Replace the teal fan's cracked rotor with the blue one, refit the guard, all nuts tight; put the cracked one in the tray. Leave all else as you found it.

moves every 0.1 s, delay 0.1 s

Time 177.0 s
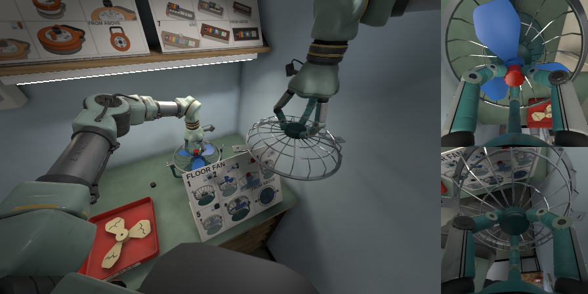C541 R554557329501600500596499471041t500472646i525514645m475514645e598498273 L475631386500600500566500425026t500521646i518489645m481490645e433551332 E513541

Rt499529485 L500497498500563500500i477516484m524513485
Rt499529485 L500497498500550500500t500484493i482513490m519510490
Rt499529485 L499497498500534500500t500494498i495506497m508502497
Rt499529485 L499496498500521500500t500501500i502501500m501498500
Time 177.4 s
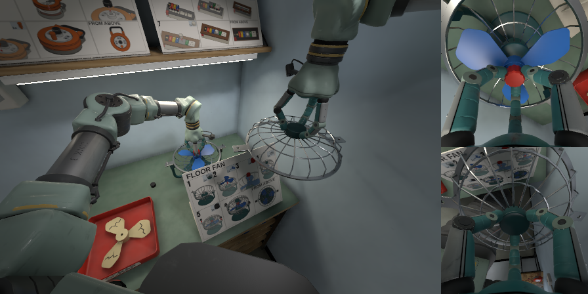C541 R554557329501600500596499471041t500472646i525514645m475514645e598498273 L475631386500600500506500400026t500521646i515487645m479492645e433550332 E513541

Rt499529485 Lt500502500i504501501m501497500
Rt499529485 Lt500503500i505501500m499496500
Rt499529485 Lt500503500i505500500m498496500
Rt499529485 Lt500503500
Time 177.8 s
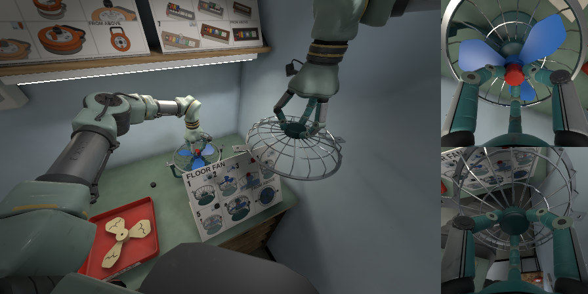C541 R554557329501600500596499471041t500472646i525514645m475514645e598498274 L475630386500600500493500400033t500524646i520486646m478489646e433550332 E513541

Rt499529485 Lm499498500
Rt499529485 Lt500502500i502500500m499499500
Rt499529485 Lt500502500m499499501
Rt499529485 Li502500501
Rt499529485 L500499498500498500500t500502500i502499501m498498501
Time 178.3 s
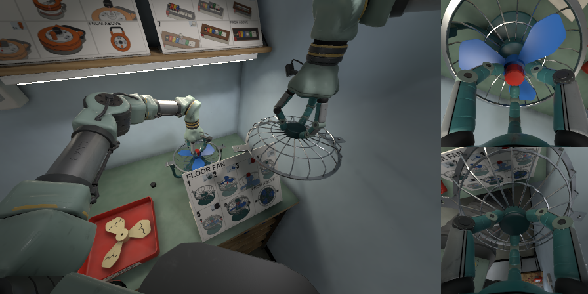C541 R554557329501600500596499471041t500472646i525514645m475514645e598498274 L475631386500600500493500400040t500528647i524486646m476486646e433550332 E513541

Rt499529485 L500499498501486500500
Rt499529485 L500499498501473500500
Rt499529485 L500499498500462500500t500501500i501500500
Rt499529485 L500499498500460500500t500496500i496503500m504502500
